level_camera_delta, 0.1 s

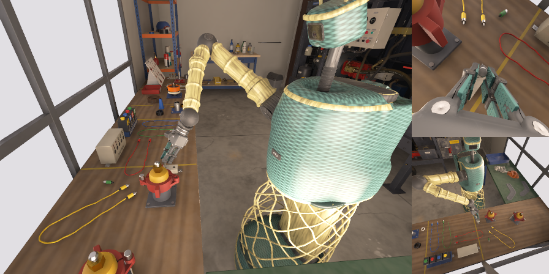R -187 574 767, -49 84 -25, -45 0 89, 17. Base. Camera 651, 0 51 86, 100 -1 0

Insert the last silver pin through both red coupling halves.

R503471493500501500491 B500500500
